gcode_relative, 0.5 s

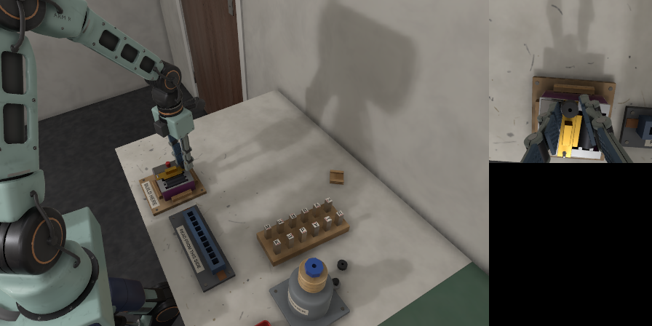R 348 310 86, -1 0 -100, 42 -91 -1, 29. Base. Camera 275 -428 779, 23 66 -71, 92 -39 -6

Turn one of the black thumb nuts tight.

G91 G1 X-0.5 Y0.3 Z-0.5 A-0.2 B-0.2 C-7.9 S14.1
